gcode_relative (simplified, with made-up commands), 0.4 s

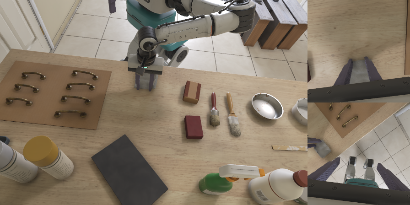R 365 69 250, 0 0 -100, 0 -100 0, 128. L 382 367 15, -2 -2 -100, 71 -70 0, 41. Camera 728 748 666, -41 -37 -83, -75 65 8

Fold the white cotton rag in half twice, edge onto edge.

T2 G91 G1 X29.3 Y28.2 Z0.2 A0.5 B-0.6 C-0.2 S40.9
